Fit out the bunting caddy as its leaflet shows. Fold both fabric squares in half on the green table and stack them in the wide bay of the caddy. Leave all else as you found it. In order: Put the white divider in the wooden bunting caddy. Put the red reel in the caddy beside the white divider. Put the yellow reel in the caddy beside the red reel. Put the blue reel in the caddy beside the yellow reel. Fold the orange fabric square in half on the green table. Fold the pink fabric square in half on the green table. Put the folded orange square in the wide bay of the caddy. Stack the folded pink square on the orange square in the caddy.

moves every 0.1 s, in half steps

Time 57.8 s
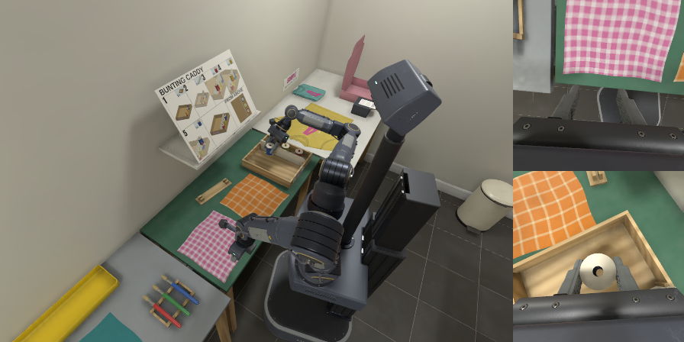C546 R523738520453581467442500582043e624709519 L489736370482598511553500585055e534623322

R535492599500496498500e493492504
R523494598502496499500e476488513
R509494587e467492515
R503496571
R498498549
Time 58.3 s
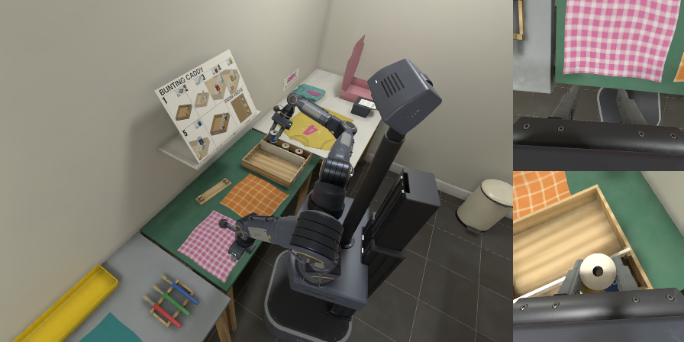C546 R529737545454582465440500580043e618707521 L488736370482598511553500585055e534623322

R498498532502500500500
R499498520
R499498512
R499498506
hold
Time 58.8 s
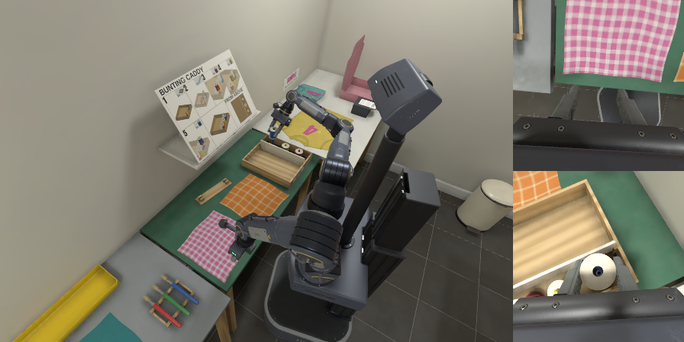C546 R528737551454582466440500580043e615706523 L489736370482598511553500585055e534623322

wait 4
R501496496
hold
hold
R501498496
hold
hold
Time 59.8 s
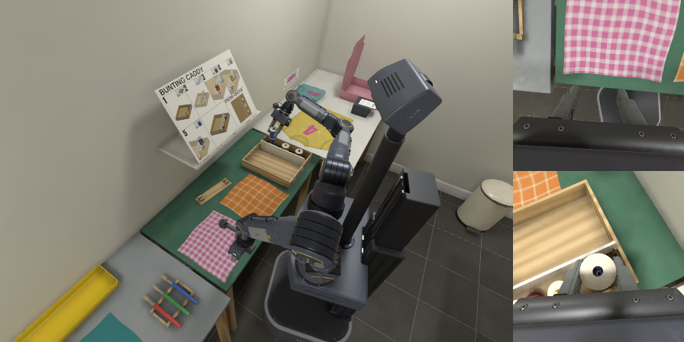C546 R528737551454582466440500580043e615706523 L489736370482598511553500585055e534623322

R502504499
R503510497
R503514497
R501518496500498500500
R501524496
